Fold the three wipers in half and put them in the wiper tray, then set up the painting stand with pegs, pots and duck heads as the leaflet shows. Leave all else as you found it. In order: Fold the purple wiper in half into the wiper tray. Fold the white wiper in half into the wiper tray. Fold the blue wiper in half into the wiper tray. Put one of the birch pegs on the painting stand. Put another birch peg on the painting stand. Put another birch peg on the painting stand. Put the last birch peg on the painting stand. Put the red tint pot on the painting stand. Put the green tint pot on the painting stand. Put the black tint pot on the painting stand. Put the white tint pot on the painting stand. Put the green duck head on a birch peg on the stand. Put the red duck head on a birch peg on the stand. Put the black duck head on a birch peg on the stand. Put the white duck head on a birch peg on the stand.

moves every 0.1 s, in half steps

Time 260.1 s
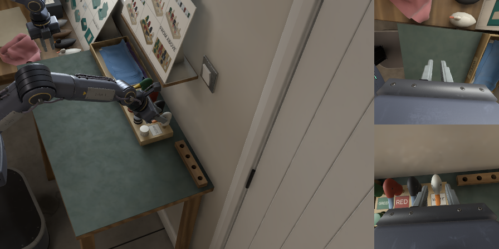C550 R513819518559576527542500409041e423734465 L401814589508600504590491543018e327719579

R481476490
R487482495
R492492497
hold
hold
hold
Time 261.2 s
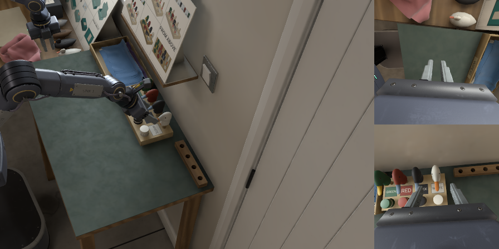C550 R502812513556578526542500409069e415727460 L401814589508600504590491543018e327719579

R423466464497500510515 L498498500500500500540
R418470459495500511500 L498498500500500500540
R414476459495500511510 L498498500500500498540
R414484460495500511500 L498500500500500498540
R412488458493500513510 L498500500500500500539
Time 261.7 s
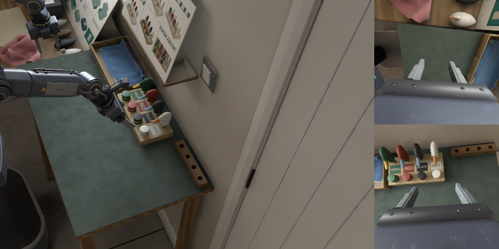C550 R481806502548584523542500409097e400718448 L401814589508600504590491543062e327719579

R412490458493500513500
R414490459495500513500
R418490461495500511500
R431492468495500510510 L498498500500500500513
R450494478497500508500
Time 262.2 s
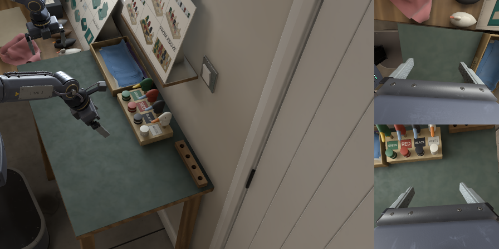C550 R461803493540590519542500409110e385715437 L401814589508600503590492543110e327719580

R471496487
R487498495
R494498497498500502500
hold
hold
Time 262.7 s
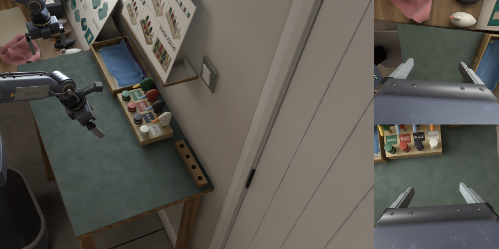C550 R458803492538591518542500409110e383715435 L401814590508600503590492543110e327719580

L498498498
hold
hold
R498500500
hold
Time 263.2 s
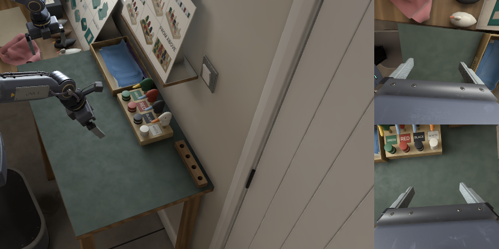C550 R458803492538591518542500409110e383715435 L401814589508600503590492543110e327719579

hold
hold
hold
hold
hold
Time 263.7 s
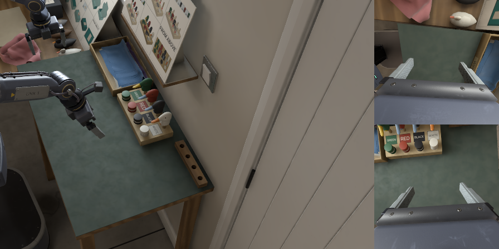C550 R458803492538591518542500409110e383715435 L401814589508600503590492543110e327719579

done
